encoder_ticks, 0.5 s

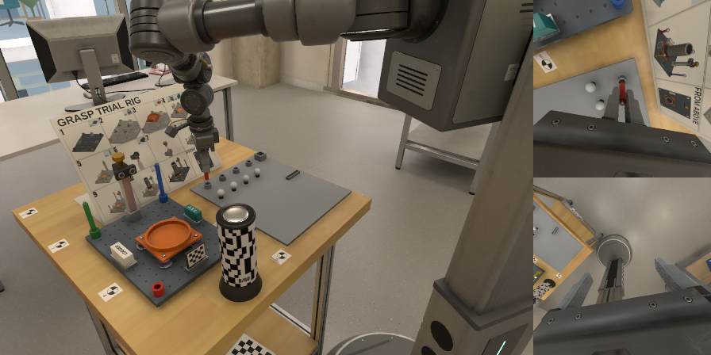R joints 134 35 -89 141 -76 43 -159, 330 -202 489, 0 0 -100, 0 -100 0, 110. L joints 79 56 -111 85 -59 -4 28, 482 471 83, 0 0 -100, 100 -3 0, 11. Torso joints 941. Base. Camera -428 604 601, 80 -28 -53, -34 -94 -1
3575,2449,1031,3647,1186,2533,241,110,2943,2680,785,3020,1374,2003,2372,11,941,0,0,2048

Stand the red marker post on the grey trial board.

3576,2449,1032,3649,1187,2534,243,110,2961,2702,791,3054,1353,1998,2381,0,941,0,0,2048
